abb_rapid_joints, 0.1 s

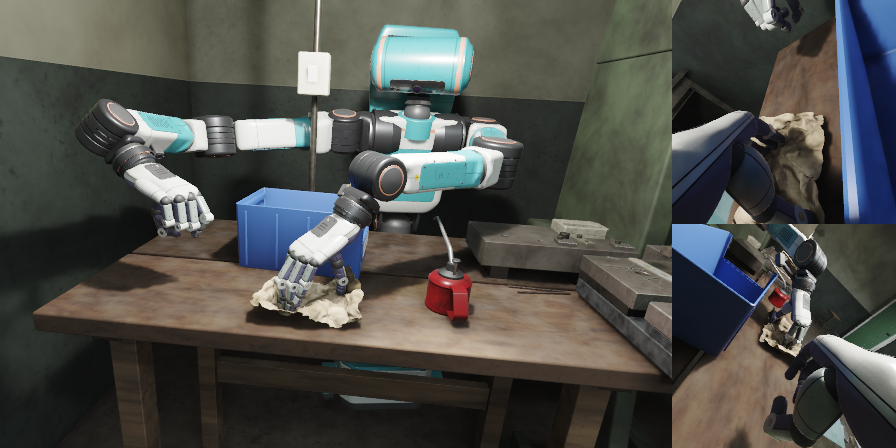R joints 88 74 -64 62 125 -88 -78, 554 -498 801, 6 13 -99, 40 90 14, 9, tips 18 28 104, 18 68 105, 7 36 87, -9 31 79, -18 32 70. L joints 100 -14 -88 50 87 -54 -4, 617 -282 735, -1 2 -100, -40 92 2, 88, tips 15 6 122, 21 -97 121, 5 -96 123, -14 -97 121, -30 -93 103. Torso joints 170. Camera 1205 -301 1036, -95 9 -29, 7 100 5
T_ROB_R: MoveAbsJ [88.5,74.2,-63.9,61.9,125.5,-87.7,-78.0], vmax, fine, tool0;
T_ROB_R: g_MoveTo 9.2;
T_ROB_R: Set_thumb [17.6,27.9,104.0];
T_ROB_R: Set_index [17.7,67.8,105.4];
T_ROB_R: Set_middle [6.7,36.3,86.9];
T_ROB_R: Set_ring [-9.1,31.2,78.9];
T_ROB_R: Set_little [-18.1,32.0,70.2];
T_ROB_L: MoveAbsJ [100.2,-13.6,-88.4,49.8,87.1,-53.6,-4.1], vmax, fine, tool0;
T_ROB_L: g_MoveTo 88.1;
T_ROB_L: Set_thumb [15.0,6.4,122.1];
T_ROB_L: Set_index [21.2,-97.0,121.1];
T_ROB_L: Set_middle [4.5,-96.5,122.8];
T_ROB_L: Set_ring [-13.7,-97.1,120.8];
T_ROB_L: Set_little [-29.6,-93.0,102.8];
Set_torso [169.5];

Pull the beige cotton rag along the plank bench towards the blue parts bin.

T_ROB_R: MoveAbsJ [88.5,74.2,-63.8,61.9,125.5,-87.8,-78.0], vmax, fine, tool0;
T_ROB_R: Set_thumb [17.9,28.0,104.7];
T_ROB_R: Set_index [17.8,68.4,106.2];
T_ROB_R: Set_middle [6.7,36.3,87.0];
T_ROB_R: Set_ring [-9.2,31.0,78.3];
T_ROB_R: Set_little [-17.9,32.2,70.8];
T_ROB_L: MoveAbsJ [100.0,-13.9,-88.5,49.3,87.3,-53.9,-4.4], vmax, fine, tool0;
T_ROB_L: g_MoveTo 93.1;
T_ROB_L: Set_thumb [16.0,16.4,117.1];
T_ROB_L: Set_index [20.7,-99.7,120.7];
T_ROB_L: Set_middle [4.5,-114.5,117.8];
T_ROB_L: Set_ring [-12.3,-99.4,120.3];
T_ROB_L: Set_little [-28.2,-98.3,100.6];
